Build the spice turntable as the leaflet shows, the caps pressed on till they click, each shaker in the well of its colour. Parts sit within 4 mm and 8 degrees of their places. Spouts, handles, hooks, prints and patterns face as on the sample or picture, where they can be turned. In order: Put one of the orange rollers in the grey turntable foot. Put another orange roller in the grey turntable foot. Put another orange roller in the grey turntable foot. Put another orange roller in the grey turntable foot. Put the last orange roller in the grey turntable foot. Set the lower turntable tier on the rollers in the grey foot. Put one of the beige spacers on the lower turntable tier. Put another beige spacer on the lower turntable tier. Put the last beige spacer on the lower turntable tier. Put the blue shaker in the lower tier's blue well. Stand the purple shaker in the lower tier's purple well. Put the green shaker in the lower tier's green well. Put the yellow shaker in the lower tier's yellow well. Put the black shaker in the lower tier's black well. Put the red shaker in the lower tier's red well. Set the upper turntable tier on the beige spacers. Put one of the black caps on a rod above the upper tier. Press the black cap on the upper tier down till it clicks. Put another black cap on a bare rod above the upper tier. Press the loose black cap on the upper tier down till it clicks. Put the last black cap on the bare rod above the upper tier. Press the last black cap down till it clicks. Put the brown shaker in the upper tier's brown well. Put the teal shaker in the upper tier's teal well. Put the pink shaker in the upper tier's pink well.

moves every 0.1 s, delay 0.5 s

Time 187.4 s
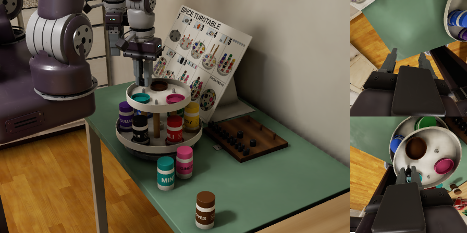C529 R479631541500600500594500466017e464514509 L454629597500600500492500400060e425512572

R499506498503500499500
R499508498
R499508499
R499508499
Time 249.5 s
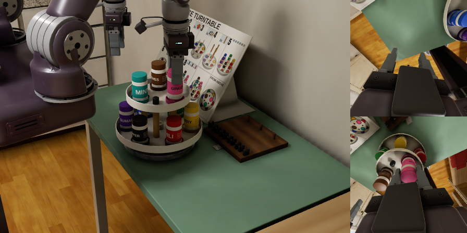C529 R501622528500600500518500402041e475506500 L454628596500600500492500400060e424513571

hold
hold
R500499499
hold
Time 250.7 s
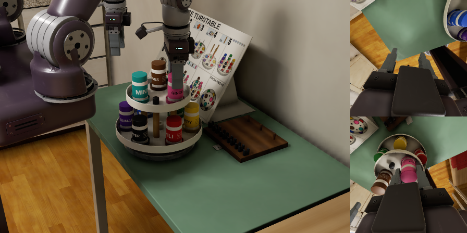C529 R501625528500600501518501402041e477508501 L454628596500600500492500400060e424513571

R499484499500500500525
R499480498
R500482498
R504485492
R510487483
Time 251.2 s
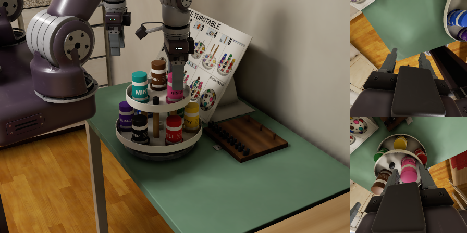C529 R501625528500600500518500402055e477508501 L454628596500600500492500400060e424513571

R517490471
R523493462
R527496456
R528498454
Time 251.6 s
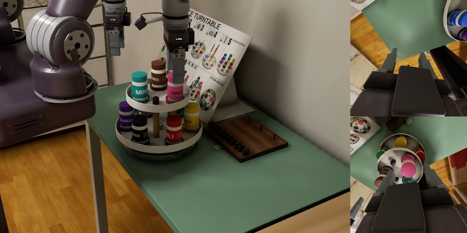C529 R501618528500600501518501402080e473504497 L454628596500600500492500400060e424513571

R528499454
R528499455
R524499460
R520499467
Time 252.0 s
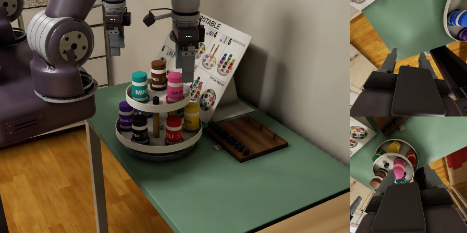C529 R508613517500600501518501402080e474502490 L454628597500600500492500400060e424513572

R514499476
R508499485
R504499492
R501499496
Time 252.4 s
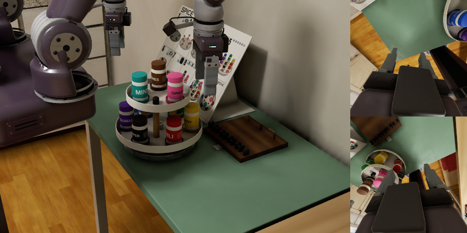C529 R521613498499600501518501402080e480502480 L454628596500600500492500400060e424513572

R500499498
hold
hold
hold
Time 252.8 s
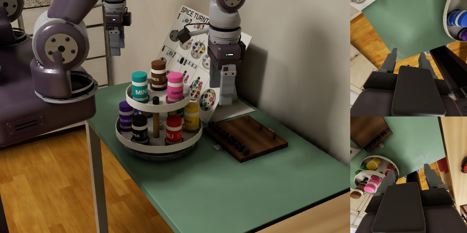C529 R527613487499600501518501402080e483503476 L455628596500600500492500400060e424513572

hold
hold
hold
hold
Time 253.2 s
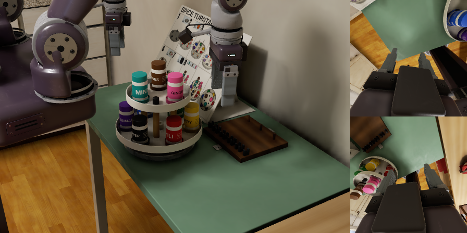C529 R528613486500600500518500402080e484503475 L454628596500600500492500400060e424513571

hold
hold
hold
hold
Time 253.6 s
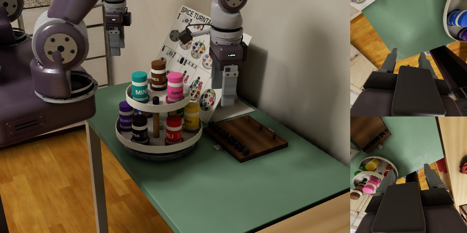C529 R528613486500600500518500402080e484503475 L454628596500600500492500400060e424513571

hold
hold
hold
hold
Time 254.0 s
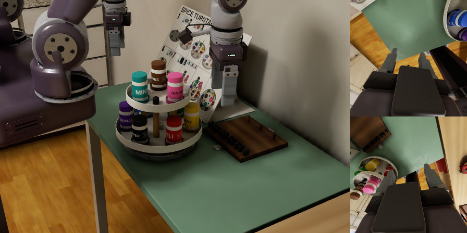C529 R528613486500600500518500402080e484503475 L454628596500600500492500400060e424513571

done
